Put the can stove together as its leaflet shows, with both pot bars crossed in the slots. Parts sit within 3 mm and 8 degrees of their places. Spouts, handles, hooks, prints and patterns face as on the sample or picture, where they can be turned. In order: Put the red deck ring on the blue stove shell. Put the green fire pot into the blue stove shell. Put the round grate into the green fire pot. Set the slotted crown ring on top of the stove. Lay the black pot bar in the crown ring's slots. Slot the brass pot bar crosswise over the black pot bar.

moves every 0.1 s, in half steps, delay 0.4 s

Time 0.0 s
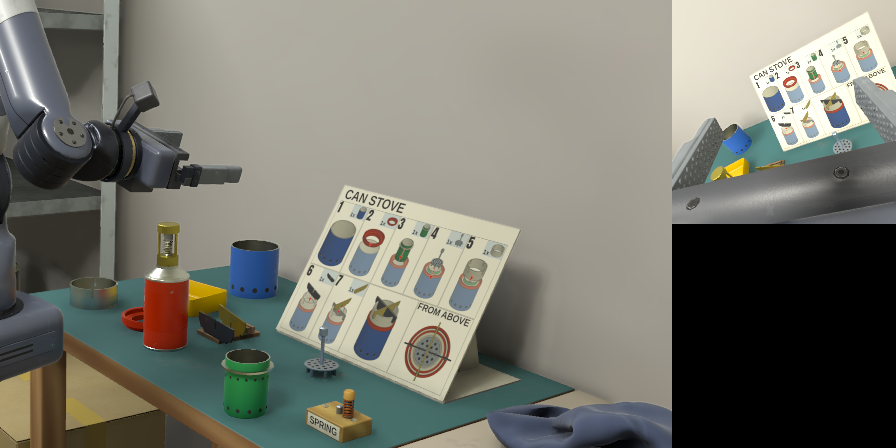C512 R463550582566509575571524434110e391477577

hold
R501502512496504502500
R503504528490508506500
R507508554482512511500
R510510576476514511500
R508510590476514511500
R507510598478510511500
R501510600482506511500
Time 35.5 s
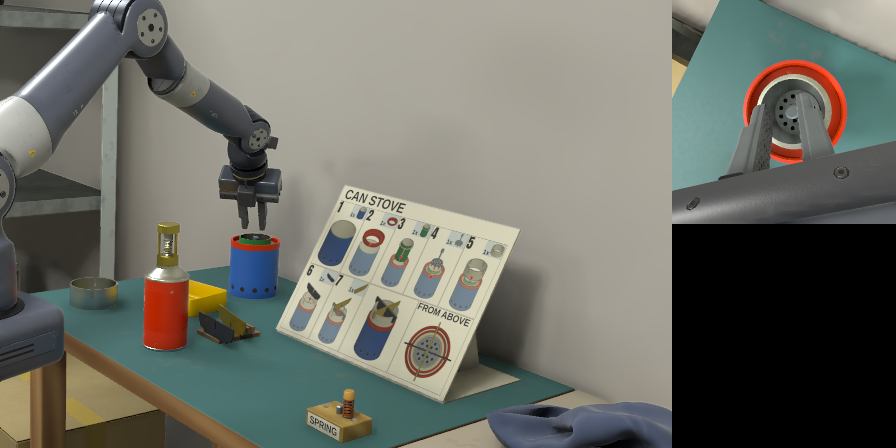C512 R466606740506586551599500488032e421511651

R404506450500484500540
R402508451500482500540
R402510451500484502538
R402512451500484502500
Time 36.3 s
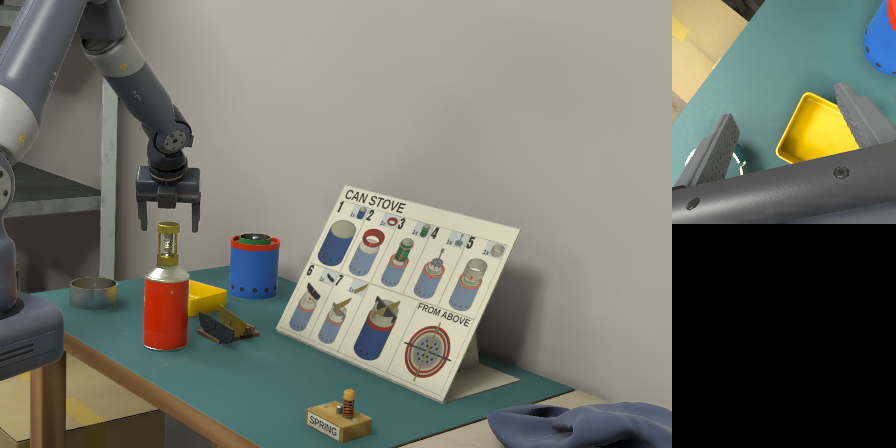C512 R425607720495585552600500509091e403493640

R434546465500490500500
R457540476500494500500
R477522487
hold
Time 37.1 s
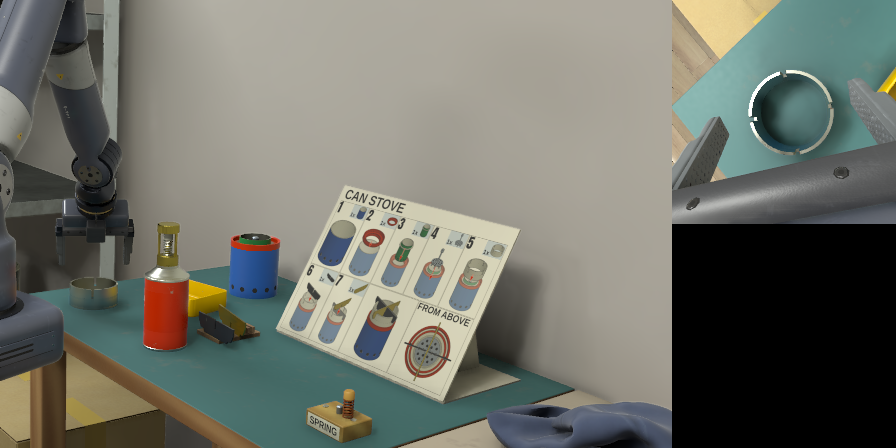C512 R399621707488586550597500523102e395493644

hold
R500518502
R498538504
R498548504
R500546500
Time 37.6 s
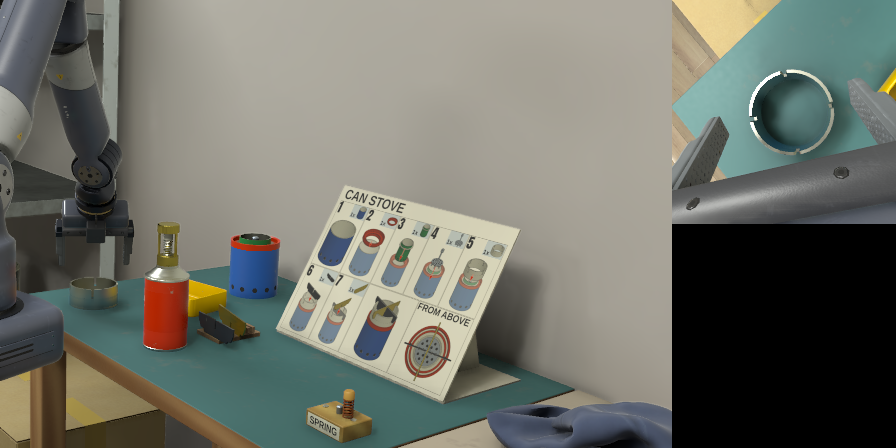C512 R399621707488586550597500523102e395493644

R502536498
R502524498
R500512498
hold
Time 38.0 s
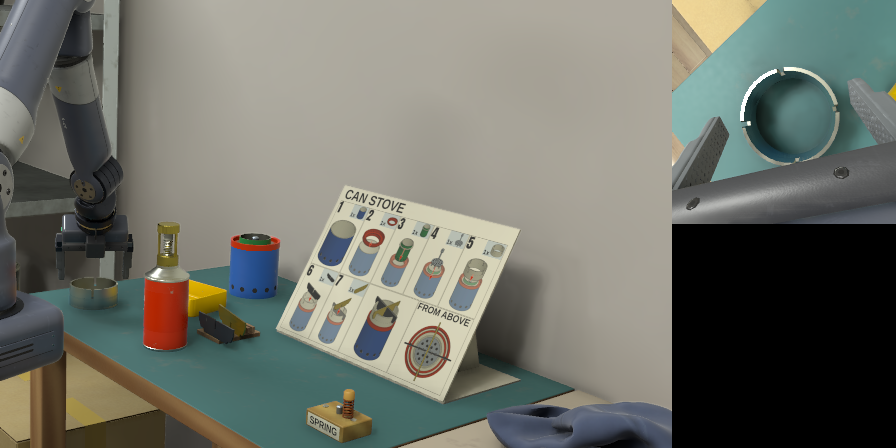C512 R399630708488586550597500523102e397500651

hold
R500498498500500500473
hold
hold
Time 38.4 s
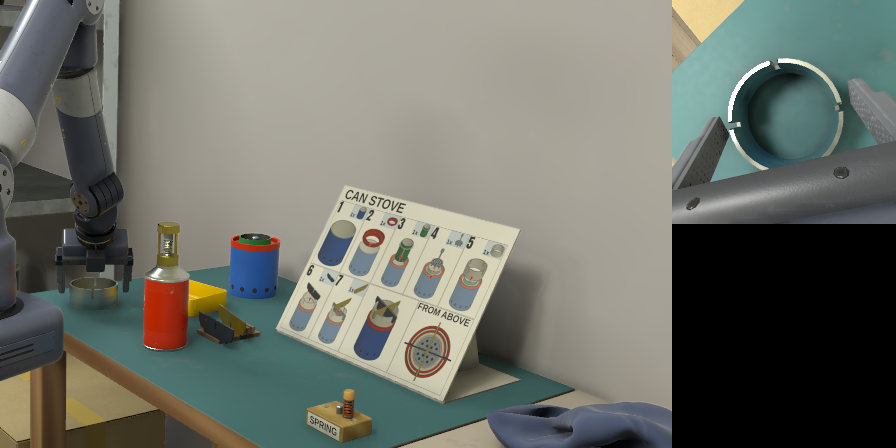C512 R399634708488586550597500523102e398503654

hold
hold
hold
hold
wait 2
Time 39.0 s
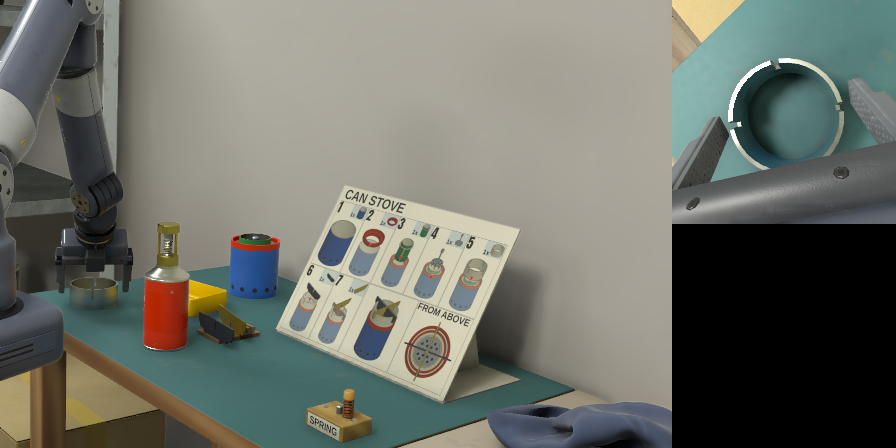C512 R399634708488586550597500523100e398503654

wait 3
R502482498
R504462500
R516444507500498500500
R531432515502496500500
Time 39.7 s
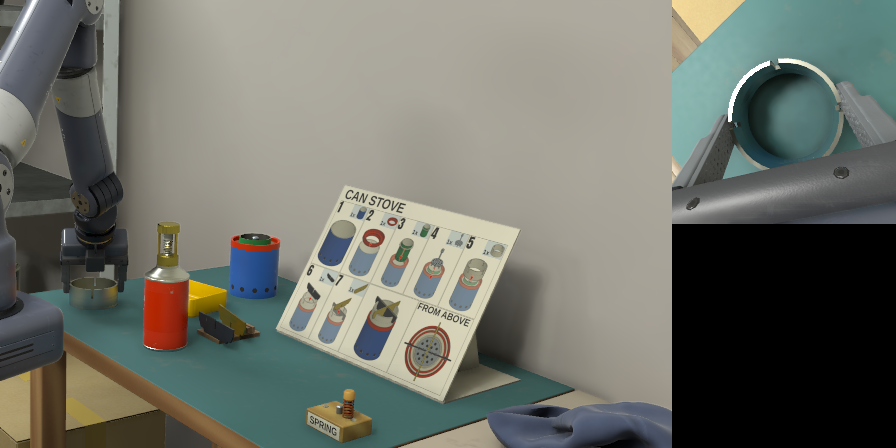C512 R399634708488586550597500523085e398503654

R551432520502494502500
R565436527500492500500
R576444531498490500500
R582448532498490500500
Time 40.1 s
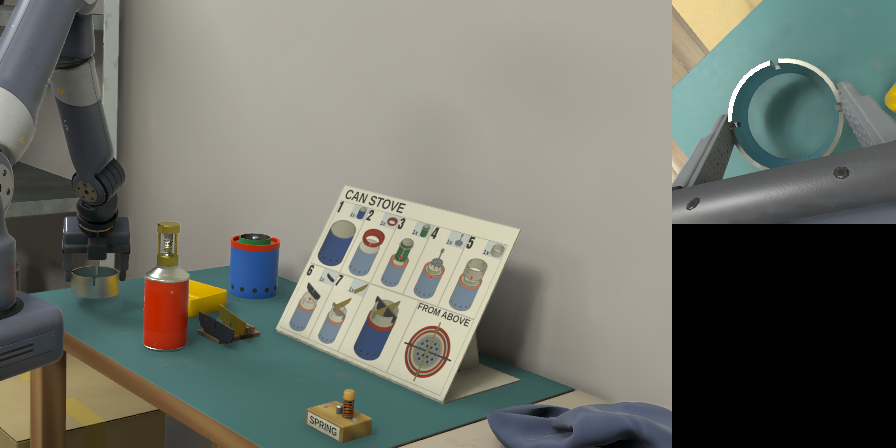C512 R401625709488586550597500524085e398496646

R584454534500490500500
R586456538500490498500
R586462538500492498500
R588464538502492500500
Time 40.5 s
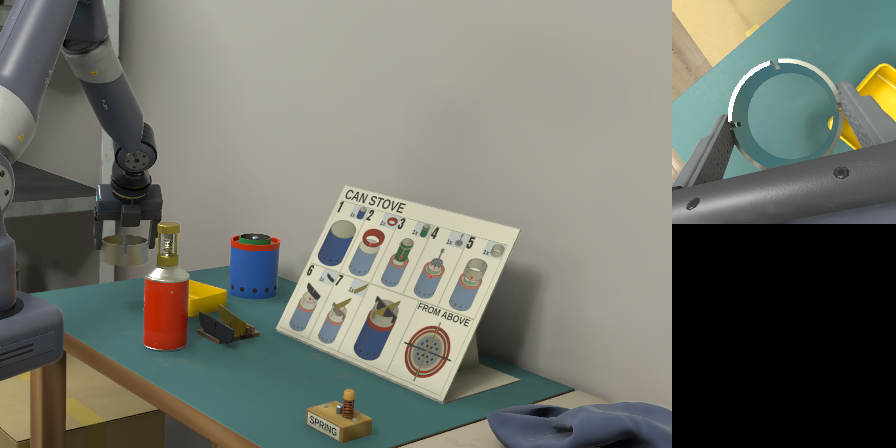C512 R416611716484586549595501531085e404494641

R588472538502490500500
R592478540500490500500
R590488540500492500500
R592496540502492500500
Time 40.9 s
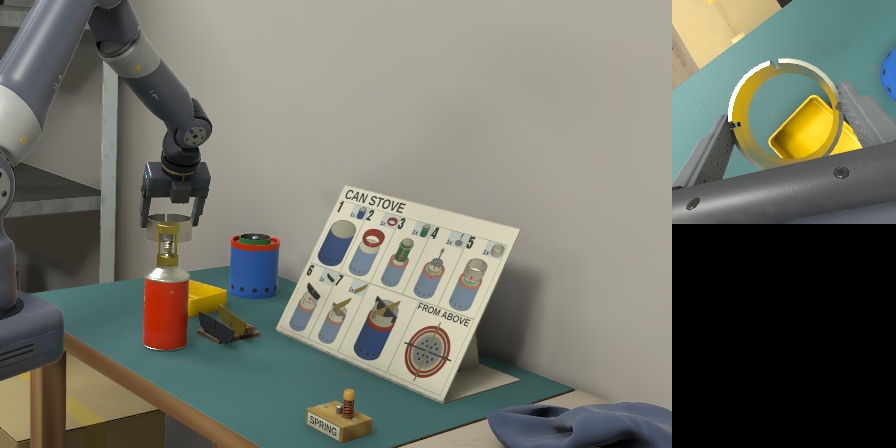C512 R434603724481586547593500537085e412498642

R576504533502494500500
R557508525
R533506514
hold
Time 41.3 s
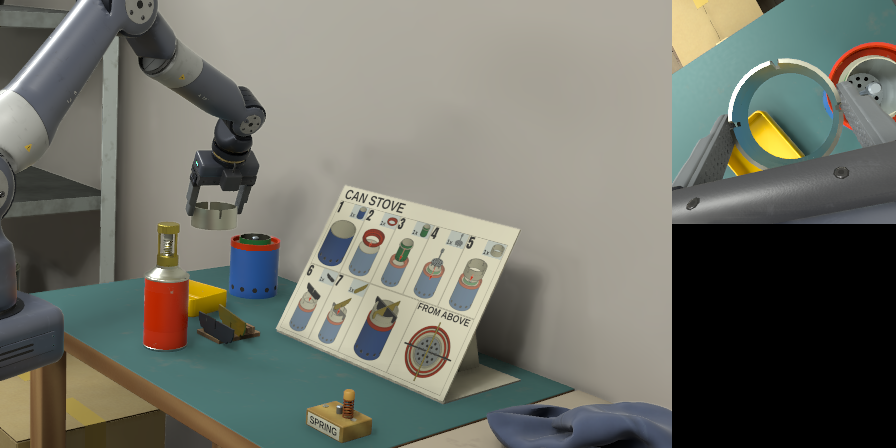C512 R454599733477586545590501544085e424510648

hold
hold
hold
hold
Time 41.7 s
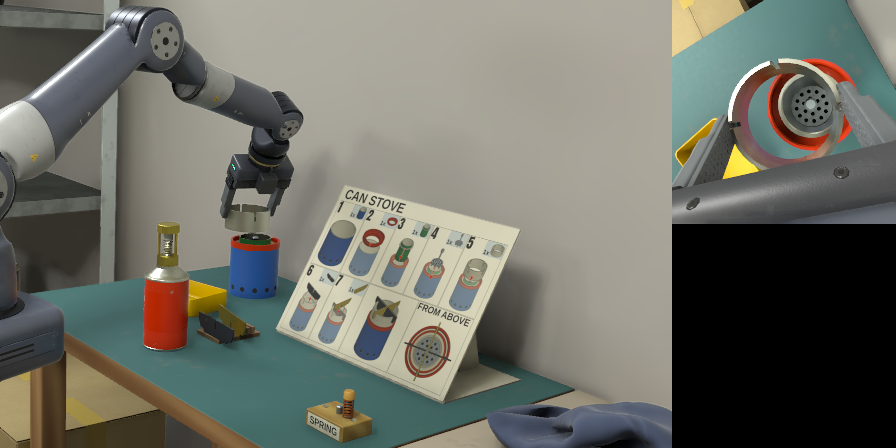C512 R465601738476586545589501546085e429518651

R500498500
hold
R498498500
hold
hold
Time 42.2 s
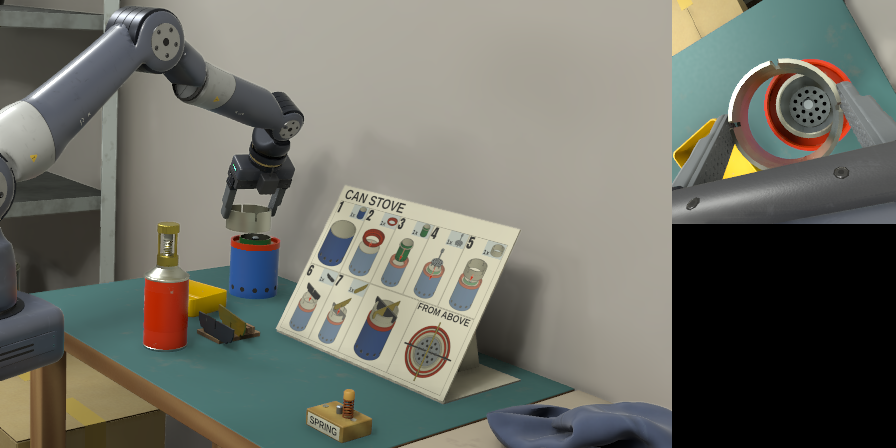C512 R465601738476586546589500546085e429518651

R500496498
R504500502
R510506510
R515514513
R515518511500498500500
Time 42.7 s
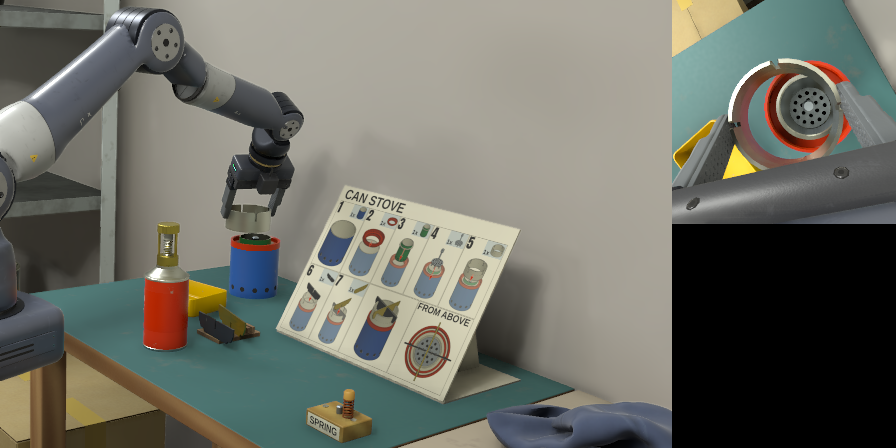C512 R465601738476586546589500546085e429518651

R510518510
R504518504
R500516500
R500512498
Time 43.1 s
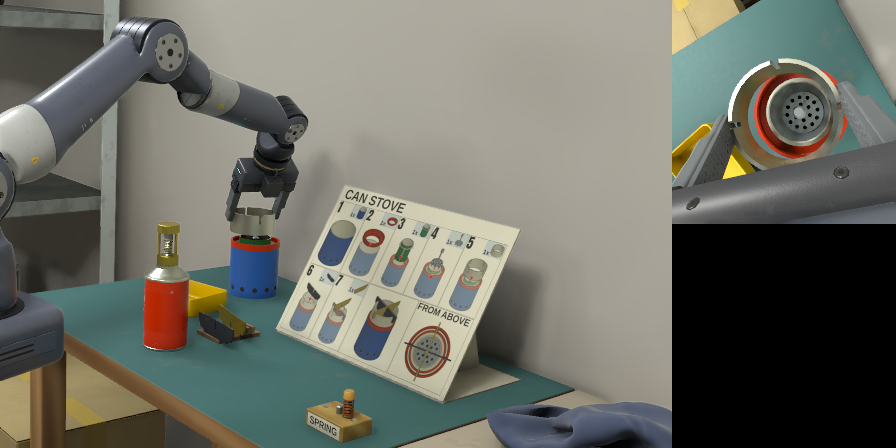C512 R467603741476586545589501546085e430522653

R500510498
R500510498
R498508498
hold
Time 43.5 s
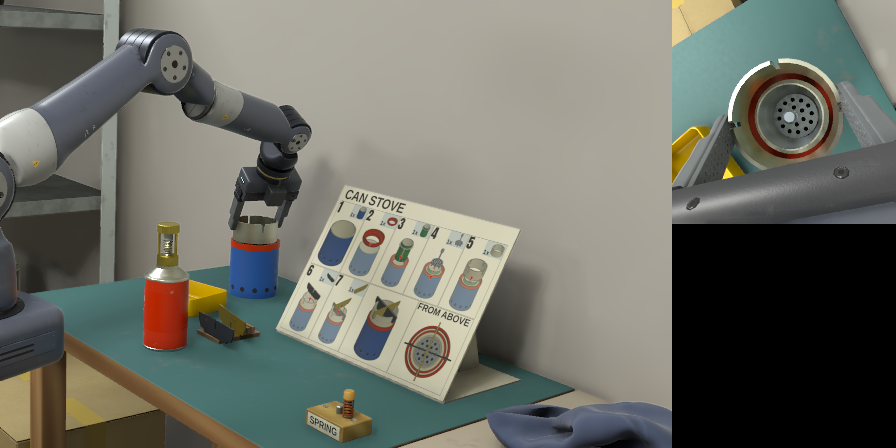C512 R468607742476586545588500547085e432526654

R498500496
R500500498500500500500
hold
R500500498500500500512
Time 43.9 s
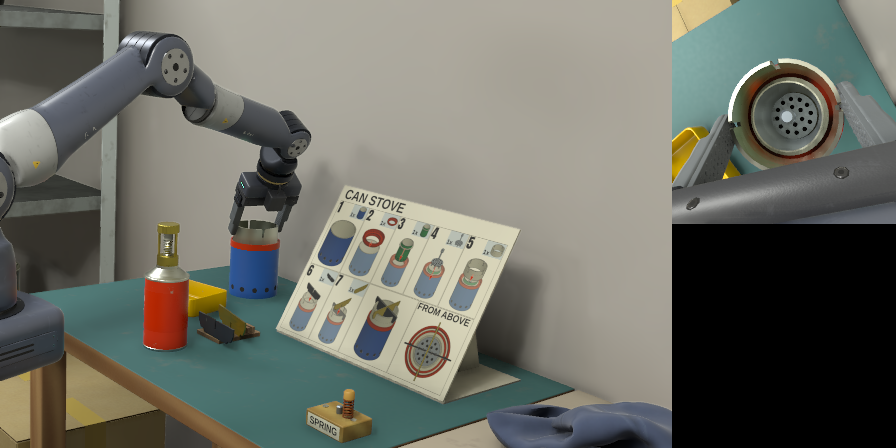C512 R468609742476586546588500547085e432527655

hold
hold
hold
R498498498
hold
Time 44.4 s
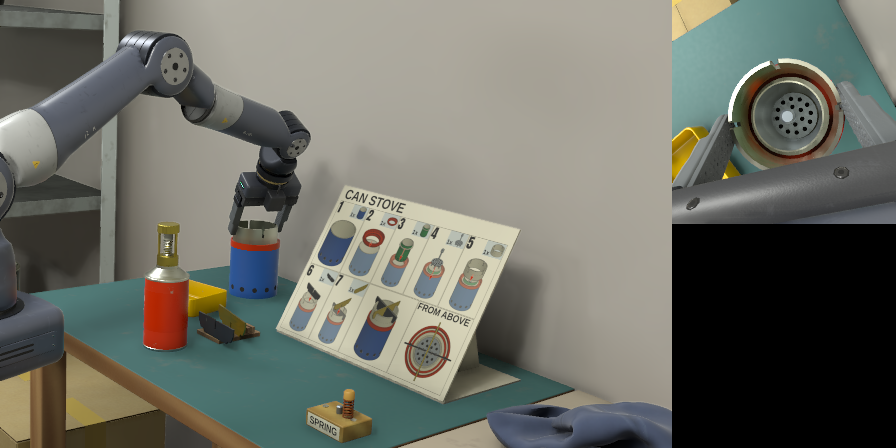C512 R468610742476586546588500547094e432527655

hold
R500486498
R500472498
R500464498
R500464498
R500476498
